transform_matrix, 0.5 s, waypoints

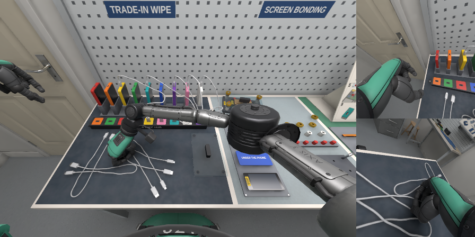R 341 205 -5, 0 2 -100, -66 75 1, 0, tips 18 40 106, 19 53 107, 7 44 67, -10 40 59, -21 40 54. L 428 409 254, 16 -23 -96, -82 -57 0, 26, tips 15 -19 124, 15 -75 126, 6 -44 74, -10 -41 66, -21 -39 60. Base. Head 0 43. Camera 117 0 489, 67 0 -74, 0 -100 0
right matrix: -0.747 -0.664 -0.001 0.341 -0.664 0.747 0.018 0.205 -0.011 0.014 -1.000 -0.005; gripper: 0.000; thumb: 0.018 0.040 0.106; index: 0.019 0.053 0.107; middle: 0.007 0.044 0.067; ring: -0.010 0.040 0.059; little: -0.021 0.040 0.054
left matrix: 0.549 -0.820 0.162 0.428 -0.787 -0.572 -0.232 0.409 0.283 0.000 -0.959 0.254; gripper: 0.026; thumb: 0.015 -0.019 0.124; index: 0.015 -0.075 0.126; middle: 0.006 -0.044 0.074; ring: -0.010 -0.041 0.066; little: -0.021 -0.039 0.060
base: 0.000 0.000 0.000
head: -0.001 0.756

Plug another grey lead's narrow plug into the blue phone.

right matrix: -0.747 -0.665 0.001 0.341 -0.665 0.747 0.014 0.204 -0.010 0.010 -1.000 0.010; thumb: 0.018 0.044 0.104; index: 0.020 0.050 0.106; middle: 0.007 0.045 0.064; ring: -0.011 0.042 0.058; little: -0.021 0.042 0.052
left matrix: 0.549 -0.820 0.161 0.429 -0.787 -0.572 -0.232 0.409 0.282 0.000 -0.959 0.254; thumb: 0.015 -0.019 0.125; index: 0.015 -0.076 0.125
